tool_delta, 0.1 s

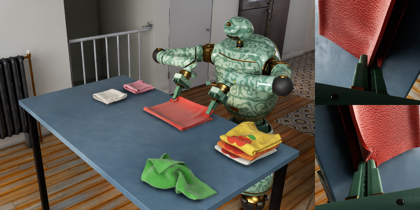R 103 720 1779, -39 76 -51, -59 -64 -50, 3. L 261 718 1571, -50 77 -40, 58 64 50, 3. Base. Camera 1553, 0 40 92, 100 0 0

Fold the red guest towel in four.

R501501498500500500515 L500499498501500500515 B500500500
